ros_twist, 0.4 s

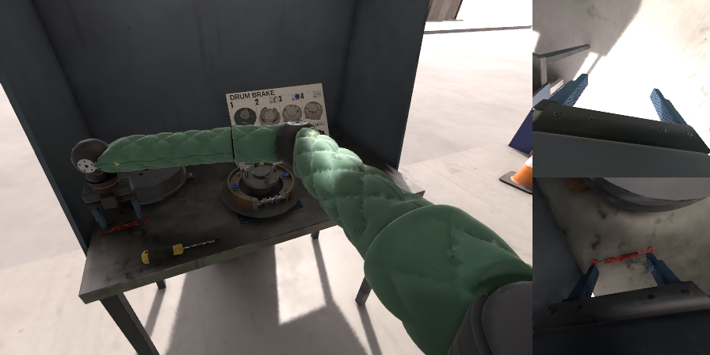R 808 75 863, 0 0 -100, -9 -100 0, 84. L 540 537 1097, 0 0 -100, 0 100 0, 110. Base. Head -29 36. Camera 138 -36 1401, 71 -39 -59, -48 -88 1

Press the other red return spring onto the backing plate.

right_twist: {linear: {x: 0.001, y: 0.000, z: -0.042}, angular: {x: 0.00, y: 0.00, z: 0.00}}
right_gripper: {position: 0.084}
left_twist: {linear: {x: 0.000, y: 0.000, z: 0.000}, angular: {x: 0.00, y: 0.00, z: 0.00}}
left_gripper: {position: 0.110}
cmd_vel: {linear: {x: 0.000, y: 0.000}, angular: {z: 0.000}}
head: {pan: 0.00, tilt: 0.00}
